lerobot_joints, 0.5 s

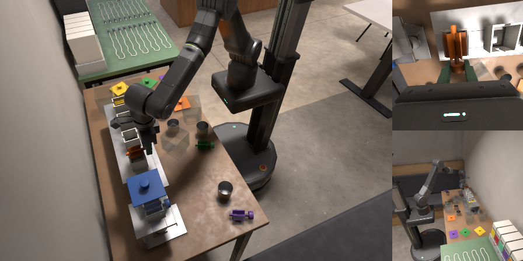R joints -35 49 63 -2 64 36, 618 299 210, 8 2 -100, -1 -100 -2, 28. Torso joints 475. Base. Camera 652 853 912, -24 -61 -76, -92 39 -1
{"j1.pos": -34.7, "j2.pos": 49.4, "j3.pos": 62.6, "j4.pos": -2.0, "j5.pos": 63.7, "j6.pos": 35.9, "grip.pos": 26, "t1.pos": 474.8, "forward.pos": 0.0, "left.pos": 0.0, "turn_left.pos": 0.0}

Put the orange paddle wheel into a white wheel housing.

{"j1.pos": -34.8, "j2.pos": 50.3, "j3.pos": 63.2, "j4.pos": -2.0, "j5.pos": 62.1, "j6.pos": 36.0, "grip.pos": 16, "t1.pos": 474.8, "forward.pos": -0.1, "left.pos": 0.2, "turn_left.pos": 0.0}
